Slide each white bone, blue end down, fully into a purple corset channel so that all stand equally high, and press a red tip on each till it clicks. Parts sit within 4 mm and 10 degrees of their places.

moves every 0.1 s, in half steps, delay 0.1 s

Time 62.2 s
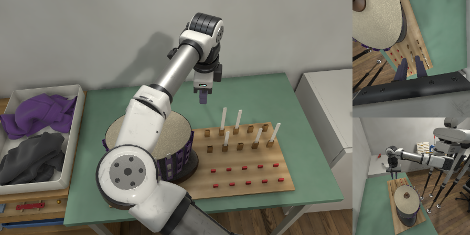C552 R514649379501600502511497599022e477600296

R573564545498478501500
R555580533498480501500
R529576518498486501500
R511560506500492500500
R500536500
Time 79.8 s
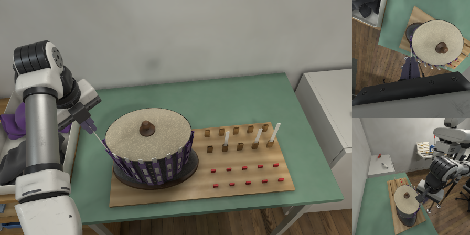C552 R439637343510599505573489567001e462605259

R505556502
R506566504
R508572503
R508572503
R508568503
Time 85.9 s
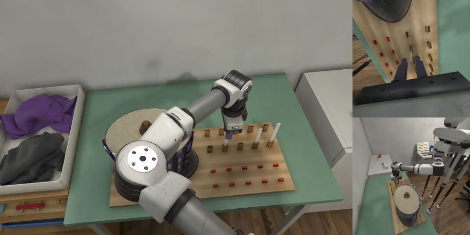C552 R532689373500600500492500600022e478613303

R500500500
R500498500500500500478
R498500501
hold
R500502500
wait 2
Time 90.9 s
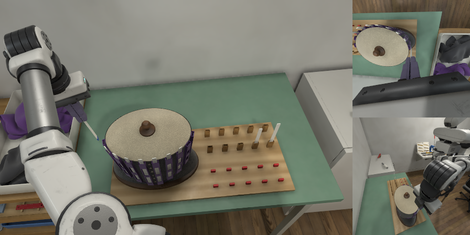C552 R432636351511599502405511470001e468596272

R514520503
R509522501
R504522500
R503518501
R503510501
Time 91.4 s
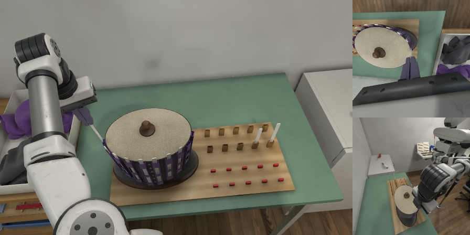C552 R435641352511599502405511470001e467597270

hold
R500500500
hold
R500504500
R502520499
R504540500
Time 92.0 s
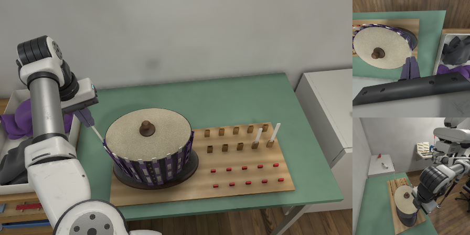C552 R435642352511599502405511470001e467598270

R506562500499500498500
R509572501
R509574501
R509568501
R506550500e496514495
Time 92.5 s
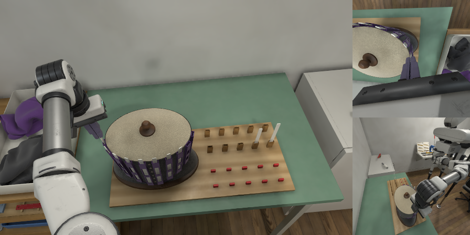C552 R436658352511599502405511470001e464604268

R506530500
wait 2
R502502499499500498515
hold
R502500499
hold
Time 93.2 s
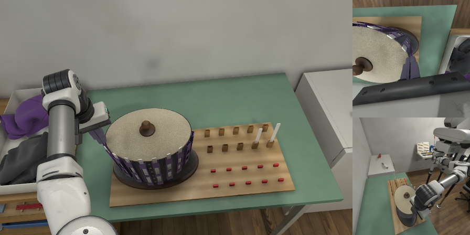C552 R437663352511599502406512469001e463606267

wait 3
R500500500
hold
hold
R497474499500500500506
R496446500500502500500
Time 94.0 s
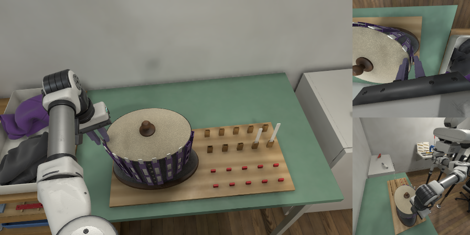C552 R437663352512599502406512469016e463606267

R507424501501514502500
R526422504501526502500
R550432510501536502500
R570452512501538502500
R590470513501540502500
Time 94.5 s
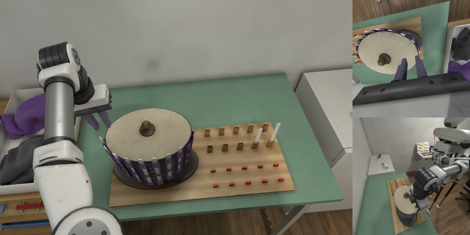C552 R444646353511599501401511489022e466599268

R599480515503540501500
R607488518503540501500
R612494519503540501500
R616500519501540502500
R616502519501538502500
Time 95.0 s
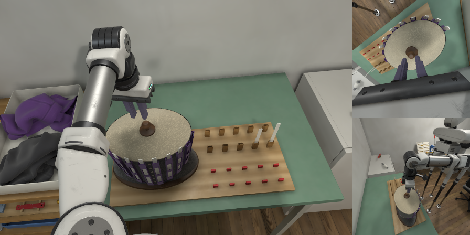C552 R470642358508600499403508525022e468594268

R616506519503538501500
R616508519503538501500e507510538
R614512518503538501500e506528550
R614516520501540502500e510526554
R612520519500540500500
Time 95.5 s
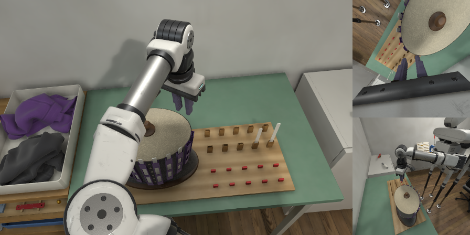C552 R500644363506600499417506556022e470596277

R614522518503540501500
R612528519503538501500
R612530519503538501500
R610532519501538502500
R609536517503538501500
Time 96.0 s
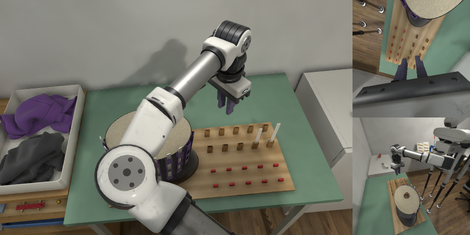C552 R529650368503600498442503581022e476599293

R609538517503538501500
R609538517503540501500
R609536517501540502500
R607538518503538501500
R602546516503534501500
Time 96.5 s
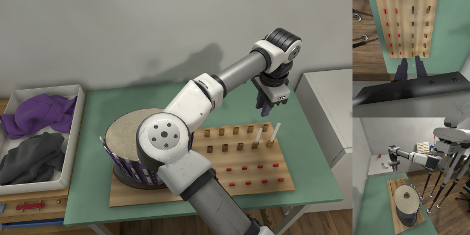C552 R558660373501600499473502596022e489603312

R590554514503532501500
R558556510502520499500
R526552504502508499500
R503536501500502500500
R499518498
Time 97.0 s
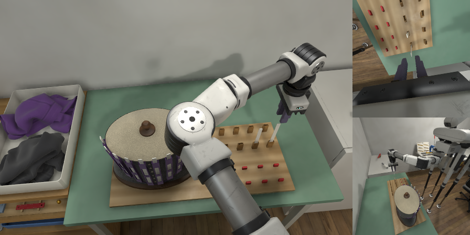C552 R574673376500600500492500600022e501610323

hold
hold
R498500501
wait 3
R502512499
R503526501
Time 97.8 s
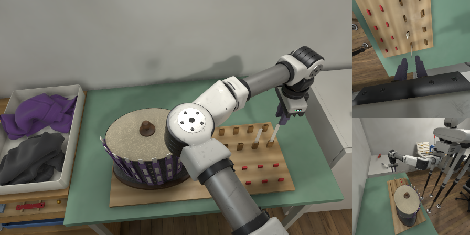C552 R573675376500600500492500600022e501611323

R503536501
R500538500
R499534498
R500524500
R502514499
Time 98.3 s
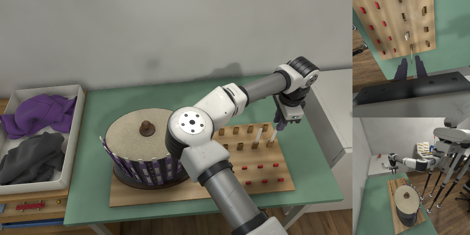C552 R574684376500600500492500600022e501615324

hold
R500500500
R498498501500500500478
R500500500
R500502500
hold
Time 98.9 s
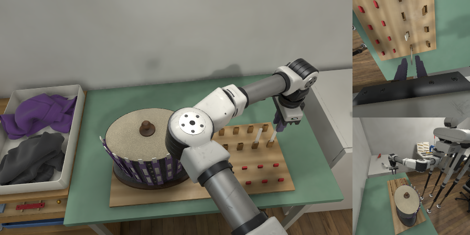C552 R574685376500600500492500600022e501616324

hold
hold
hold
hold
R500474500
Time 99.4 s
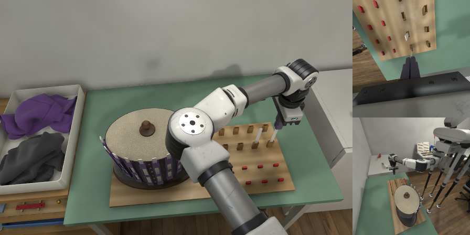C552 R574685376500600500492500600001e501616324

R500446500
R497414499500498500500
R492396497501496502500
R479388491503492501500
R463392485503486501500
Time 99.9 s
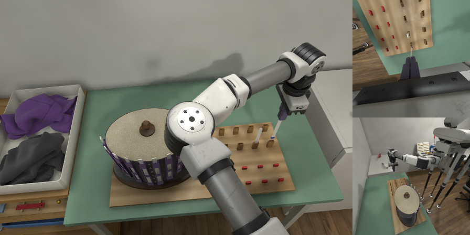C552 R573669376500600500491500600001e501608322

R450398480501482502500
R440404475501478502500
R432412472501474502500
R422420468501470502500
R413434463502466504500
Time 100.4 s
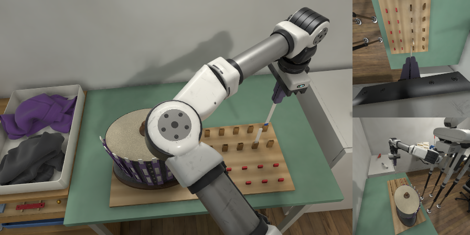C552 R560643370499600502474498597001e493594311

R405446459502464504500e450476428
R401460459503462503500e444504434
R398472458503460503500e444514432
R396486459502460504500
R395494457502460504500
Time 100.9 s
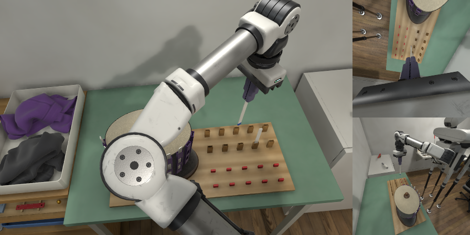C552 R536630359495600504445494583001e479591292

R397498456502462506500
R401500459502462506500
R416500465502468504500
R437502474503476501500
R466506486501486502500
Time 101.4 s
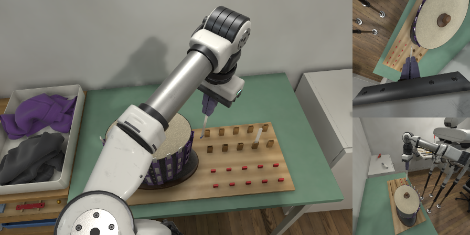C552 R510629349491600503421491560001e470591272

R485510495
R496508500
hold
hold
hold
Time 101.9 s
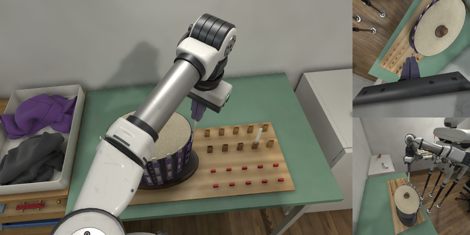C552 R505630347490599503417490555001e469592268

hold
R493504505
R485508511499500498500
R485518511
R490524506
R494524502
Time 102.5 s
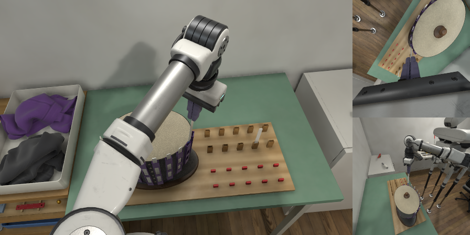C552 R503633348491600503417491555001e468593268

R496520502
R498514501
R500506500
hold
hold
R498516501
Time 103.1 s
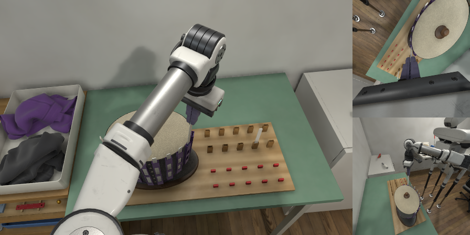C552 R502637349491600503417491555001e467595268

R496536502
R496556502
R494566500
R494572500
R494572500501500497500
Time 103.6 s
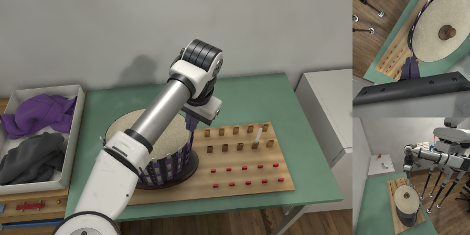C552 R501647349490600503417491555001e466600268

R494568502
R496558502
R498540501
R500524500
R500512500
